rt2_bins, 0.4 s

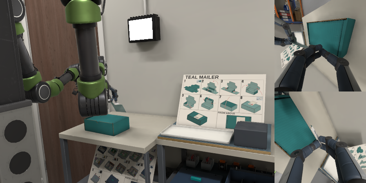R 513 55 183, 75 -5 -66, 60 -38 70, 0, tips 0 -7 144, 12 4 146, -12 4 146. L 526 205 141, -1 -75 -67, 12 66 -74, 0, tips 0 5 145, 12 -3 146, -12 -3 146. Base. Camera -440 -752 418, 82 56 -16, 55 -83 -6

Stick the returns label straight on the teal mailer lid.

0 128 128 128 128 128 128 255 128 128 128 128 128 128 128 128 128 128 128 128 128 128 128 255 128 128 128 128 128 128 128 128 128 119 172 124
